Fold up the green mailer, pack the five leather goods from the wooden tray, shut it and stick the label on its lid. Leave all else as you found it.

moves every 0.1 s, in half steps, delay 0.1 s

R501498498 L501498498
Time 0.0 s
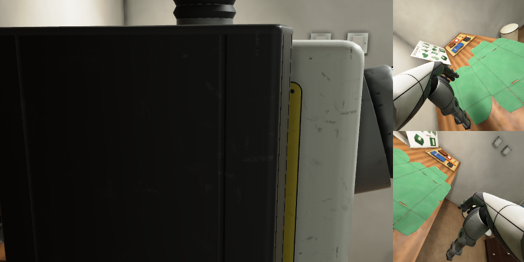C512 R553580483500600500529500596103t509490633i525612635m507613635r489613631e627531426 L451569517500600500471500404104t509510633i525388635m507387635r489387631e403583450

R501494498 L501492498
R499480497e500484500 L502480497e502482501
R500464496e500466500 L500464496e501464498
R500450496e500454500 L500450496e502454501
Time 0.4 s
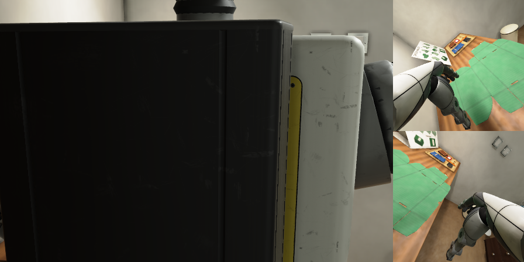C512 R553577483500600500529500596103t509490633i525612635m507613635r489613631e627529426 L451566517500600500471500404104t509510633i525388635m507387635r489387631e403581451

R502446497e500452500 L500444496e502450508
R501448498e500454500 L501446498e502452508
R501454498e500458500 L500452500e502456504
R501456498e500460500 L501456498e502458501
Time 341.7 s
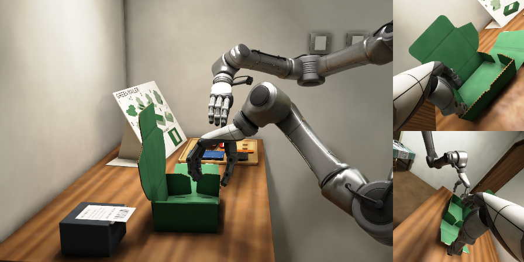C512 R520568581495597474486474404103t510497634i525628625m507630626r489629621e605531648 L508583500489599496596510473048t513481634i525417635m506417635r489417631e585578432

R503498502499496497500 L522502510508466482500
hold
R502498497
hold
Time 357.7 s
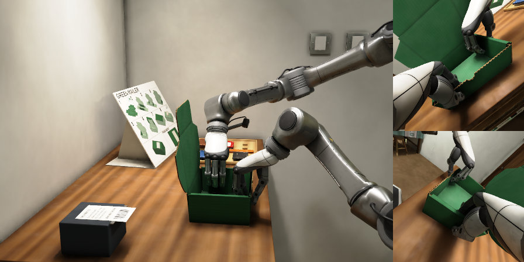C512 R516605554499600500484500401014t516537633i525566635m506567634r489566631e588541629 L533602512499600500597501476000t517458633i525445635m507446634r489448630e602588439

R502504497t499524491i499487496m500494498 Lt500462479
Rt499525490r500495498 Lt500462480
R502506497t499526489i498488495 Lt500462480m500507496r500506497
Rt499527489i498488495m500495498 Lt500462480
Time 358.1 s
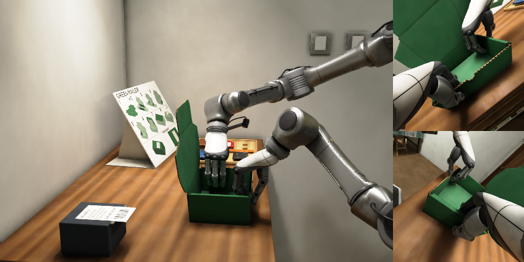C512 R516605555499600500484500401008t517538633i525562634m507564633r489563630e588541628 L533602512499600500597501477000t517458633i525445635m506446634r489448630e602588439

Rt498525490i498489496m500496499r500499500 Lt500462479
Rt498526489i498488496m500495499 Lt500462479
Rt498527488i498488495m499495498r500498500 Lt500462480m499506497
Rt498528487i498487494 Lt500462480
Rt498519492i499491496m500497498 Lt500462479
Rt499505499i499498500m501499500r500500499 Lt500462479
Rt500499500i500501500m501501500r500501500 Lt500462479
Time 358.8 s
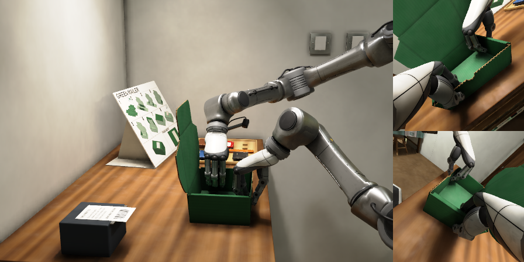C512 R515606555499600500484500401004t517541633i525561634m506562633r489562630e588541628 L533602512499600500597501477000t517459633i525445635m507446634r489448630e602588439

R503502495 Lt500462479
R503500495t500500499i500502500m500502500r500502500 Lt500462479
Rr500502500 Lt500462479
Rt500499499i500504500m500504500r500504500 Lt500462479
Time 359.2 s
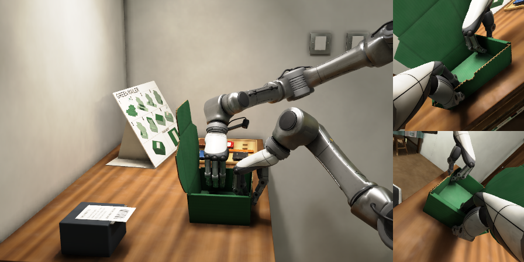C512 R516606554499600500484500401009t516537633i525562634m507563633r489563630e588541628 L533602512499600500597501477000t517459633i525445635m507446634r489448630e602588439

Rt499493500i500508501m500508501r500508501 Lt500462479
Rt498491501i500509501m500508502r500508501 Lt500462479
Lt500462479
Rt499497501m500503501 Lt500462479
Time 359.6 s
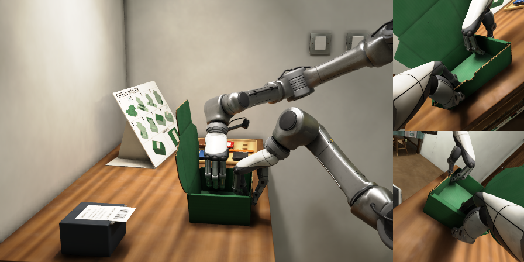C512 R516606554500600500484500401023t515531633i525570635m507571634r489571631e588541628 L533602512499600500597501477000t517458633i525445635m507446634r489448630e602588439

R500486500t500498500i500503500m499503500r500502500 Lt499474489i496514494m499504498r500504498
R500450500t499496500i500505500m499505500r500505500e492472509 L503498499t499494498i499503499m500501500r500501500
R503420502m500504500e492456518 L505498499t500501500i501500500m500499500r500499500
R513416510500502500500e498458524 L505498499i501500500
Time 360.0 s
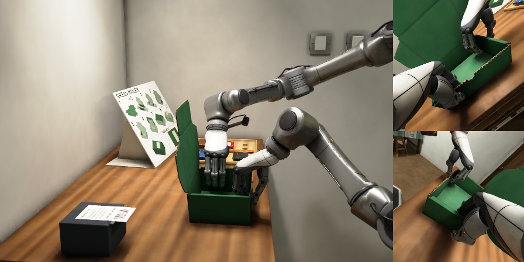C512 R516602554500600500484500401033t515526634i525575635m506575635r489575631e588539629 L533602512499600500597501477000t517459634i525444636m506445634r489447630e602588439

R522434517e511468529 Li500499500m500499500r500499500
R532472525 Lt500500499m500499500r500499500
R532506525 L503490499t500503499i500497499m500496500r500496500
R519520515 L501468498t499507500i501487500m500491500r500491500
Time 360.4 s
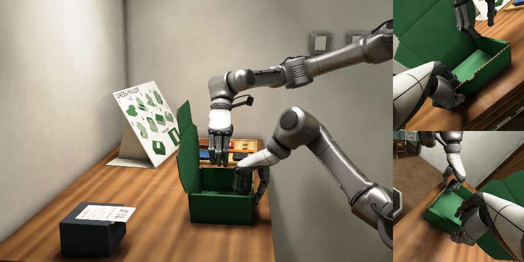C512 R520589558499600500483500401037t514524634i525577635m507578635r489578631e590532636 L533602512499600500597501477002t517461634i526443636m507444634r489446630e602588439

R504518505 L501448498t498510501i499486499m500488501r500487501
R501516498 L501440498t498510501i499488500m500487501
R501518498 L503440499t498510501i499491500m500488501r500488501
R502518501i500502501m500502502 L500440500t499508500i500492500m500490500r500488500e462484517
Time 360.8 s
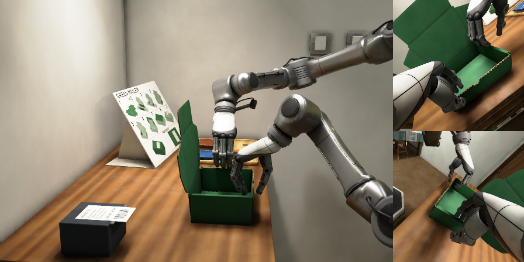C512 R522591560499600499483499401036t514524634i525576635m507576634r489578631e593533638 L534593512499600500597501477025t515471634i525429635m507431635r489434631e598587441

Rm500503502 L500448500t499504500i500495500r499490500
R502510501m500504503 L500470500t500501500
R502506501i501504502m500505503 Lr500498500
hold
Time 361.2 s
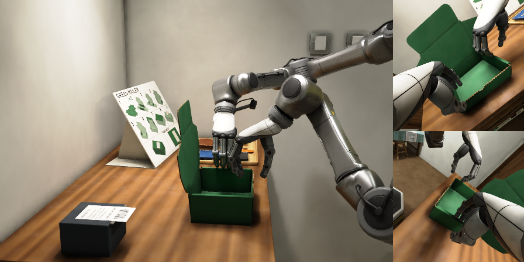C512 R522591560499600498483498401036t514524634i525576635m507575634r489578631e593533638 L534583512499600500597501477040t514478634i525421635m507421635r488421631e593584444

Rm499505503 L501498498
hold
Ri500503500
R503498506503506499500t500499500i500505500m499507502r500502500 L497492489
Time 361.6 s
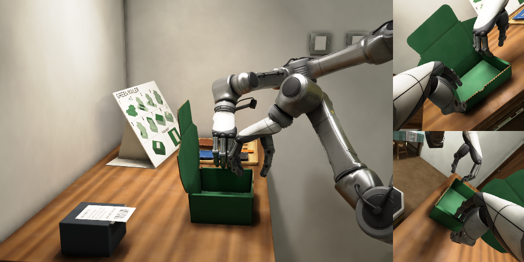C512 R522591560499600499483498401037t514523634i525578636m506577635r489578631e593533638 L534583512499600500597501477040t514478634i525421635m507421635r489421631e592584444

R512462528503520499500t499495500i500508499m500511502r500506500 L490472457501498498500
R514434547501538498500t499492500i500507499m500515501r500509500 L484454428503500499500
R514442556501560498500t498490500i500507500m500509499r500510500 L481454413507506500500
R511466557501574498500t498489500i500508500m500506498r500510500 L478462406512512500500
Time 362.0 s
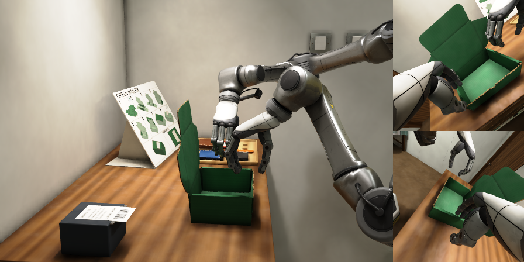C512 R523582567499600499463499407054t513517634i525586635m506590637r489586631e598529644 L531576502500600502597500476040t514478634i525421635m507421635r489421631e591583440

R504484553500578500500t498489500i500509500m500506499r500510500 L473470403512516500500
R500494553500578500500t498489500i500510500m501508500r500510500 L470474404514518499500
R498496552500578500500t498490500i500511500m501510500r500511500 L467476405514518499500
R500496553500578500500t498490500i500511500m500510500r500511500 L470476404514518499500
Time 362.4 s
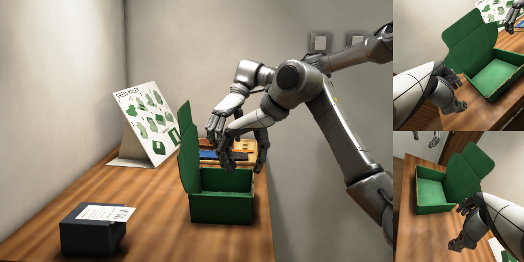C512 R524579580500600500418500442079t511503634i525599636m507599636r489599631e610529652 L525570482502599512593503464040t514478634i525421635m507421635r489421631e594580424

R500496553502578501500t498490499m500510499r500510500 L470476404516518500500
R498500556502580501500t499492499i500508499m500508500r500508500 L470476404516520500500
R493504561502580501500m500505500 L470476404516520500500
R487510566503578499500 L473478418514516499500
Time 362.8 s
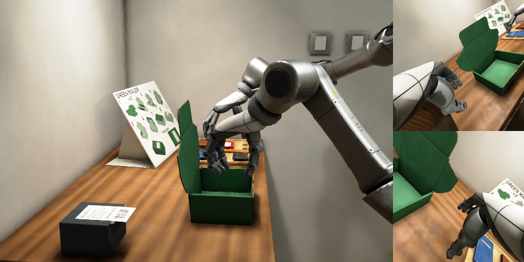C512 R523578592500600499400500498103t509491633i525611635m507611635r489612631e616537651 L518565462505597522587507451040t514478634i525421635m507421635r489421631e597575409

R480518574503578499500 L486486453
R475522583503580499500
R474524589503580499500
R471526590503578499500e463522465
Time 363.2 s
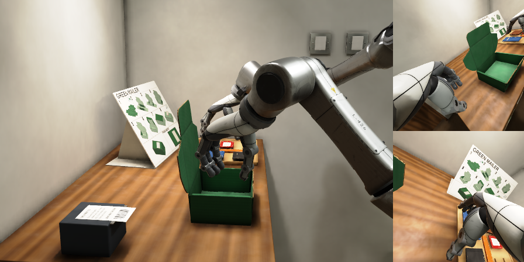C512 R518582608500600499416500554103t509490633i525613635m507612636r489613631e614544647 L515563453506596527584509447040t514478634i525421635m507421635r489421631e597571403

R470526589503578499500e455516462
R471526587503580499500e449514457
R472526585503580499500e443512451
R471526587504578500500e437506445
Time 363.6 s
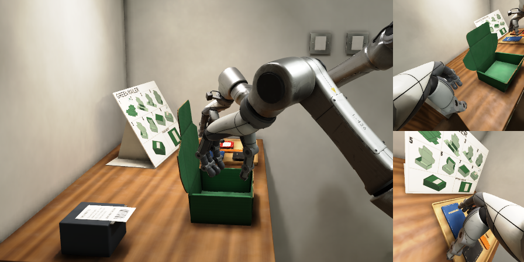C512 R511588628500600499460501591103t509490633i525613635m507612636r489613631e606548639 L515563453506596527584509447040t514478634i525421635m507421635r489421631e597571403

R471526587504578500500e430496441
R477522577503570499500
R489512542503540499500
hold
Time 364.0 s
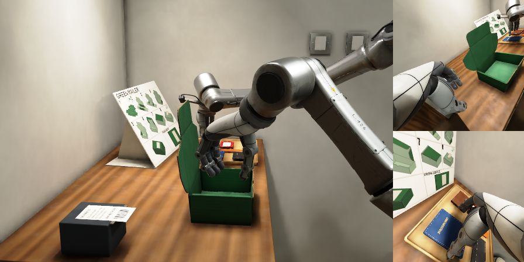C512 R505593645500600499511501599103t509490633i525613635m507612636r489613631e593547628 L515563453506596526584509447040t514478634i525421635m507421635r489421631e597571403

hold
hold
R505542503
R510580506503500499500
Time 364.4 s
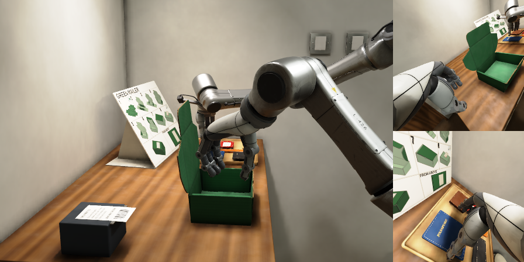C512 R505594645500600501512499599103t509490633i525613635m507612636r489613631e591547627 L515563453506596527584509447040t514478634i525421635m507421635r489421631e597571403

R511578504 L500500500
R506548501
R503522499
hold
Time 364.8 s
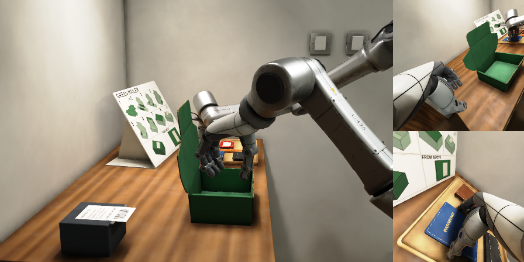C512 R506608646500600502512498599103t509490633i525613635m507612636r489613631e593552624 L515563453506596527584509447040t514478634i525421635m507421635r489421631e597571403

hold
hold
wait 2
Rt501505501i500494501m500497500r500497500
Rt501506501i500493501m500495500r500495500
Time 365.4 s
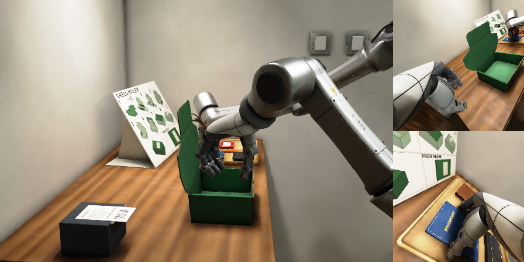C512 R506608646500600502512498599103t509490633i525612635m507612636r489613631e593553623 L515563453506596527584509447040t514478634i525421635m507421635r489421631e597571403

Rt501506500i500494500r500495500
Rt500499500i500501500m500495500r500495500
R503496499m500495500r500495500
R503492499r500495500
